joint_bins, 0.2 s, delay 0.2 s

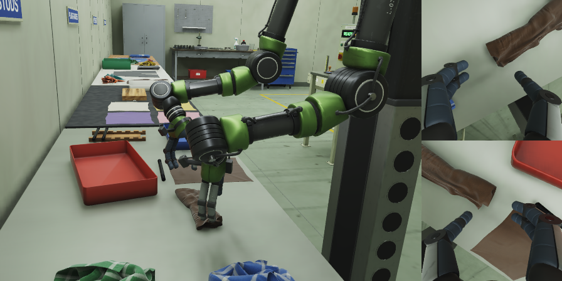R joints 4 9 71 41 -112 48, 447 -150 907, -6 22 -97, 64 -74 -21, 69, tips 0 -44 145, 12 43 147, -12 43 147. L joints 3 1 79 48 -107 61, 412 128 908, -7 -24 -97, -46 -85 24, 82, tips 0 50 145, 12 -49 147, -12 -48 147. Torso joints 832. Base. Camera 609 937 1316, -21 -93 -29, -98 21 4

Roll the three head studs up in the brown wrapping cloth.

123 126 133 116 128 117 141 128 128 128 128 128 128 128 128 128 117 130 127 115 126 127 166 128 128 128 128 128 128 128 128 128 128 128 128 128
